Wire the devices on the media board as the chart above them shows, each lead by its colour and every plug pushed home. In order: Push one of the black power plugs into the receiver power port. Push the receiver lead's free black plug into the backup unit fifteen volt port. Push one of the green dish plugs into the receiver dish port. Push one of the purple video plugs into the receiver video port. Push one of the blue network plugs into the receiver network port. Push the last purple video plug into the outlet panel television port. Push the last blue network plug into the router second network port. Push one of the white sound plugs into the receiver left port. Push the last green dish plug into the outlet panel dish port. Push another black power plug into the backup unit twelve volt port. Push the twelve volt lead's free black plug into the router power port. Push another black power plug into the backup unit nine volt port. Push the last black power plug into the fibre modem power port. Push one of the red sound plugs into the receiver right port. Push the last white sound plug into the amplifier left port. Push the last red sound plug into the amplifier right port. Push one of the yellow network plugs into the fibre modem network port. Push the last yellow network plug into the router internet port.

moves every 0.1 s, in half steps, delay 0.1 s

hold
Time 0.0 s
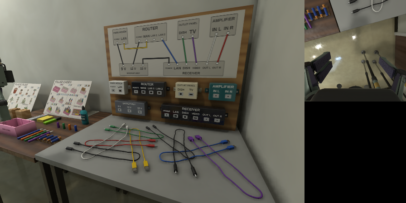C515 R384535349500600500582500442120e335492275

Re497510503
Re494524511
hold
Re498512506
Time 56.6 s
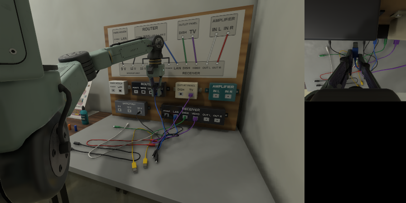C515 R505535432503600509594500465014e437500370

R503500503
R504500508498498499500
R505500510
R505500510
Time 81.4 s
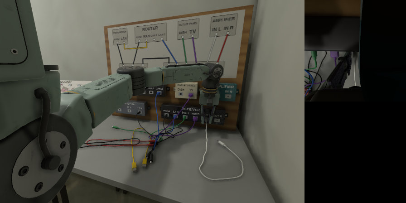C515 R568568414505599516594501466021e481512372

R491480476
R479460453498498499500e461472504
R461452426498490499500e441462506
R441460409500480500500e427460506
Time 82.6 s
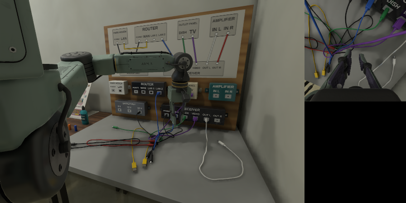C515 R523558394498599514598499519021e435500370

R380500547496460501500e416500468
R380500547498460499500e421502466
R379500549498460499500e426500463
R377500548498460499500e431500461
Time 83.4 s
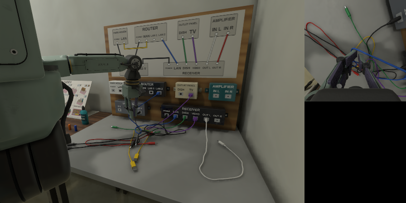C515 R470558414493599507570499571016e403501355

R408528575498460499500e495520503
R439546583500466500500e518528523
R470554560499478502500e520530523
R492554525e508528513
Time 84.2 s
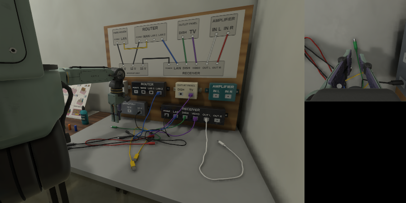C515 R449571433493600503543500590021e402510356

R496520505502486501500
R492538510501472503500
R492544510501474503500
R494540506500484500500
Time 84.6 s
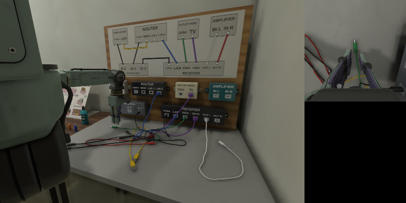C515 R448575434492600503533500594021e402512357

R495534503500492500500
R497528501
R500514500
hold
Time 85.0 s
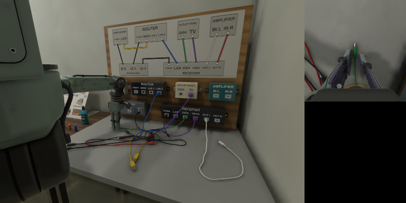C515 R447582435491600503526500597021e402516358

R498502499500500500488
hold
hold
R499502502
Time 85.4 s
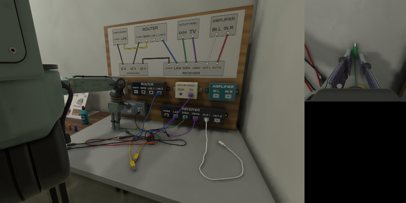C515 R447583434491600503526500597015e402516358

hold
hold
R500502500500500500497
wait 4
R500472500e503478499
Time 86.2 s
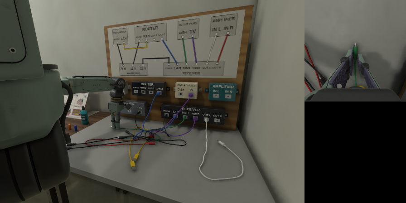C515 R447583434491600502526500597011e402516358

R501440496500504500494
R500412479502520501494
R507406460500536500494
R541418452500548500500e493454483
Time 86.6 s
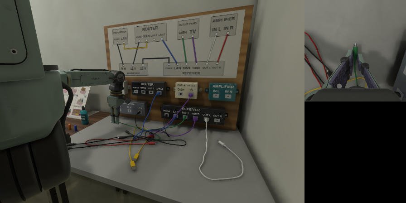C515 R447572433491600504532499595011e401510356

R579438452497556501500e511462497
R601452453499558502500e526470511
R607458457498554499500e534482519
R609458455498554499500e541484524
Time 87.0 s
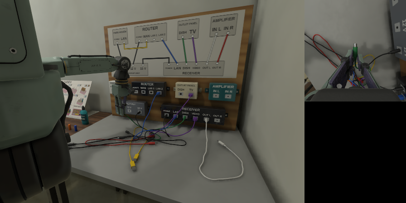C515 R461557423492599507565500576011e402502354

R611460456500556500500e546484526
R608462457500554500500e551484525
R606460459498554499500e557486527
R606460459498554499500e561486526
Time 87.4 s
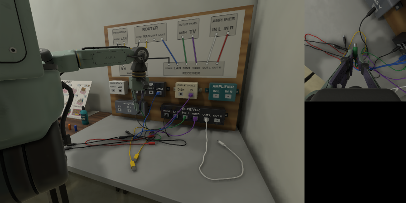C515 R485548413495599509590500543011e412498360

R608460457500554500500e567486526
R608460464500554500500e574488524
R609456476500556500500e583488523
R608456504500556500500e596492523
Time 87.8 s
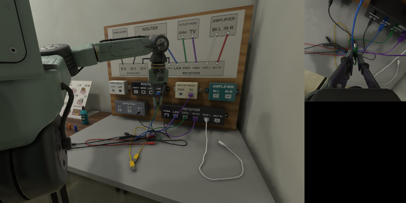C515 R508539405499599510600501503011e427495365

R599464532501552498500e599496519
R578492559501536498500
R550516573503516499500
R531520567503506499500
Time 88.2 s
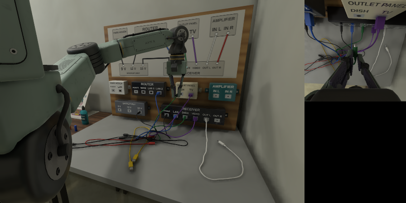C515 R529532411502600509594501467011e448494370

R517510550
R508502528
hold
hold
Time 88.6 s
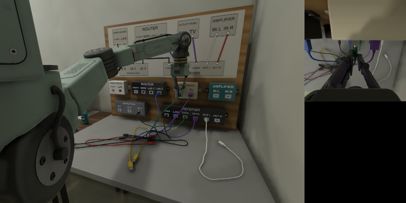C515 R534535421503600509593500464011e457497372

hold
hold
hold
R499500504
R499500508498498499500
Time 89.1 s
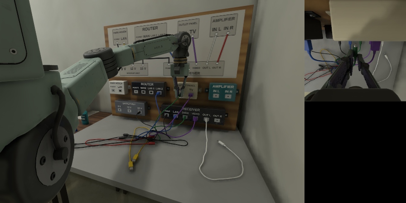C515 R534535422503599510594501465011e457497372

R501500511
R503500511
R503498511
R503498509
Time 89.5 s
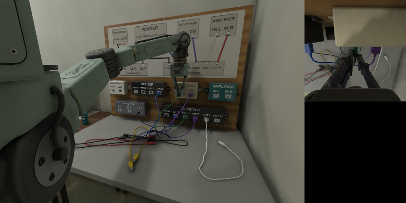C515 R534535424503600509594500465011e458498372

R503498509
R505498512
R506500514
R506500514
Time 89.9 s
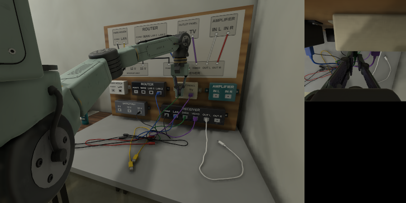C515 R535535425503600508594500465011e461498372

R505500516e508490496
R506500514e506490496
R506500514505498497500e502498501
hold
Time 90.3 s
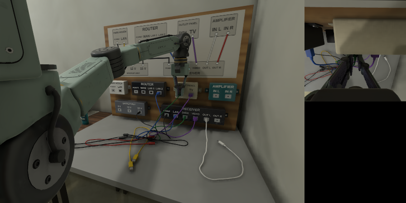C515 R535535426502600507594500465011e463497371

hold
hold
R502500507503500499500
R499500502500500500510
R498500499
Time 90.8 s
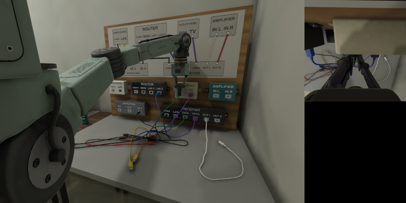C515 R535535426502600507594500466011e463497371

hold
R500500500
R499496497
R494482481
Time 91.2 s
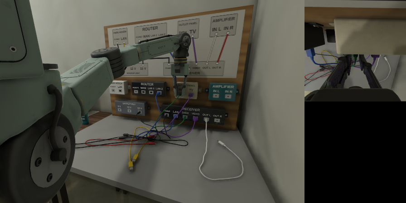C515 R535534426502600507594500466021e463497371

R481466460500496500500
R455466443498484499500
R428480437497470501500e407478489
R408510445496456501500e393490486
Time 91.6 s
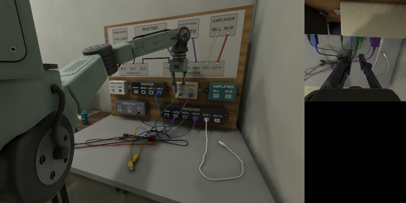C515 R530529418502600507596500471021e454495371

R399534455496446501497e388502483
R397546462496442501500e392508477
R395548462494440500500e394508470
R393548465494440500500
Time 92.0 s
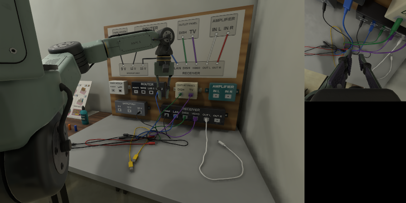C515 R510534408499600506600500508018e430494366

R393552474494440500500
R394556489494438498500
R396558504496436499500e421518458
R400558524496438499500e440516464
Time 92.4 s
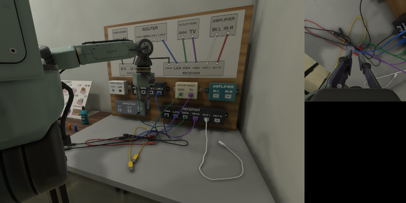C515 R487546402499600503586500551018e409498358

R405560541496440499497e452524472
R418564547496446499500e466530483
R431568545498454499500e475528488
R457566528500472500500
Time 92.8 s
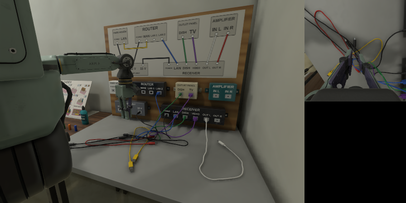C515 R467559409500600499556501583015e398503351

R484554510502490501500
R500532500
hold
hold
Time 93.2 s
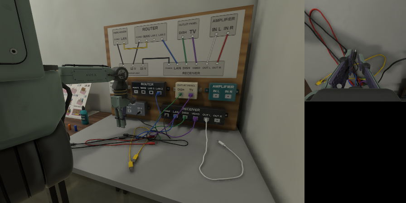C515 R461570412500600499544501590015e395508350

R500498500
hold
hold
R503520503492514506500
R504542508482528509500
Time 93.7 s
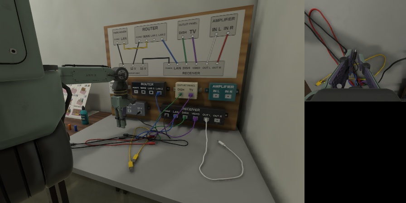C515 R461570412500600500544500590015e395508350

R506550506482528509500
R503542503489518507500
R500532500496510505500
R498524499e503504503
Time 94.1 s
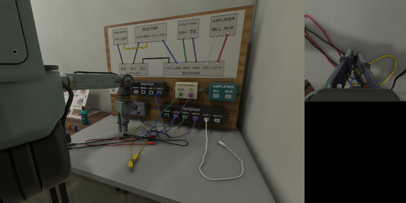C515 R462579414493599489559513580015e402513357

R499514497
R499502497500500500494
R500500500
hold
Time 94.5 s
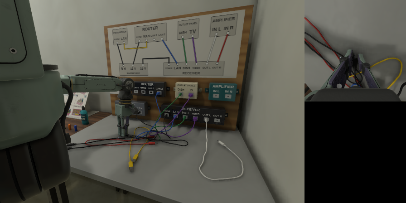C515 R461583413492599489560514579015e402514357

hold
R500500500
hold
hold
hold
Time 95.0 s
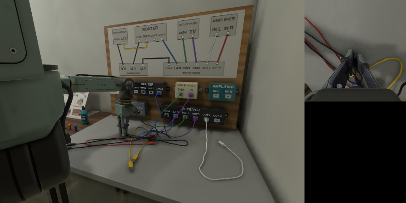C515 R461583413492599489560514579011e402514357

R497494510500510500500
R493490523500522500500
R488492536500538500500
R483498547500550500500
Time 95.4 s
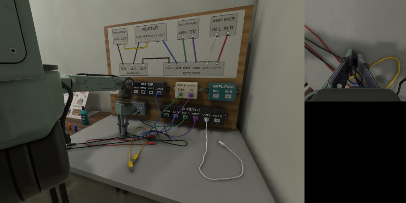C515 R460581417490599490569514571011e403514358

R483504541500546500500e512502508
R488506530502536501508e507500504
R493504515502520501500e505498504
Re500500500
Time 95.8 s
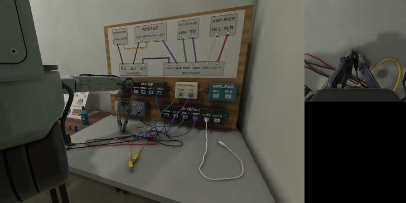C515 R457582424488599493587514547015e406514360

hold
hold
hold
R502484501
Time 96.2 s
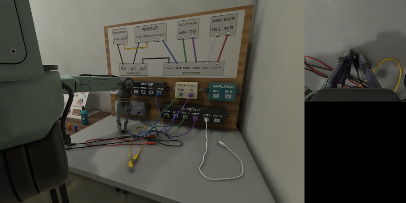C515 R457582424488599494588514546020e406514360

R505466497503500499500
R511454485511500493500
R512454470518500489500
R510462470518500489500
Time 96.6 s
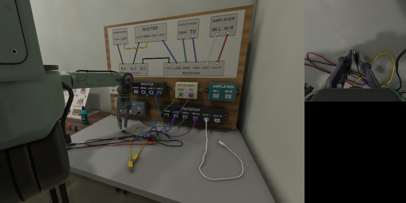C515 R459575422491600499588508547020e404512358

R507476477513500492500e469484471
R506490487
hold
R500500500
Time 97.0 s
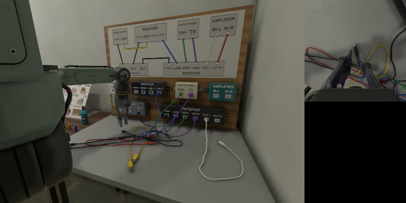C515 R460570418495600508588500547020e397509352

R500500500501500498500
hold
hold
R505502497499486502500
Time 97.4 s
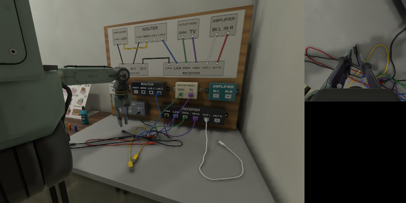C515 R460570418496600508588500547020e396509351

R511502493501472503500
R513502494501470503500
R510500495501474503500
R508500496502484501500
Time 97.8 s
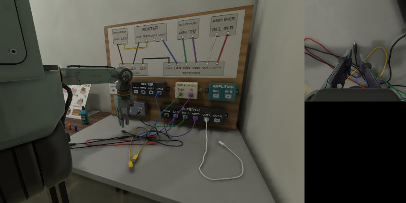C515 R462571417493599507578501562019e398508353

hold
R500500500500498500500
hold
hold
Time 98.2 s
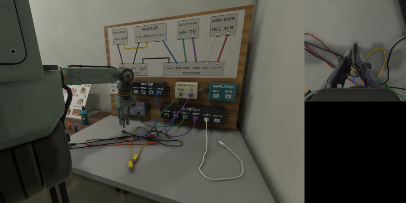C515 R463571416493599508575500566019e398508353

R497518503489504490500
R491538508481506481500e494538504
R491544508482504484500
R497538503489502490500
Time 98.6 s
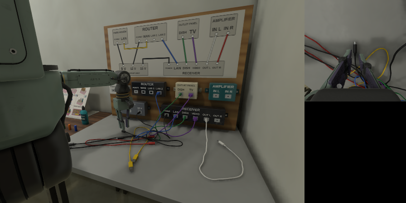C515 R462576417501600499576500564020e398512354

R501532498
R501528498
R500516500
hold
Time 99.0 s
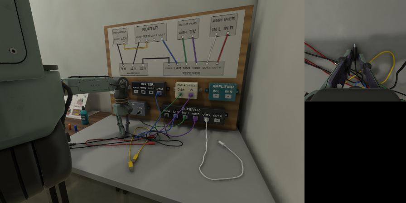C515 R462582417504600495577500564019e398518354

hold
R500500500500500500489
hold
hold
hold
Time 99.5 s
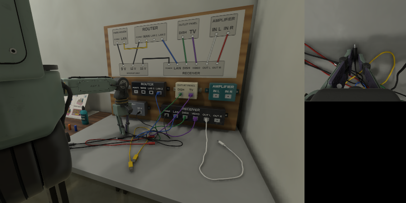C515 R462583417504600496577500564013e398518354

hold
hold
hold
hold
R500470500500502500500
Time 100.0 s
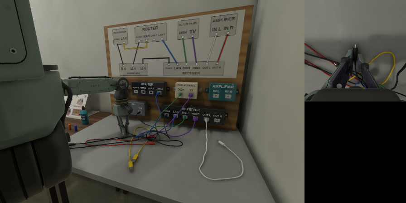C515 R462583417504600496577500564011e398518354

R499438502500508500495e501468496
R494416511505532504500e507454498
R489416522509560505500e509460499
R481440540513578506500e508476501
